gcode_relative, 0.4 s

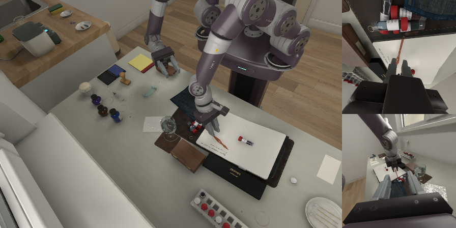R 387 -132 187, 38 91 -17, 92 -39 1, 46. L 450 136 53, 7 38 -92, -98 20 1, 18. Camera 803 354 768, -35 -47 -81, -67 73 -14

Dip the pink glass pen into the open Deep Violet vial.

T2 G91 G1 X1.4 Y3.8 Z-7.0 A0.0 B0.0 C0.0 S15.4
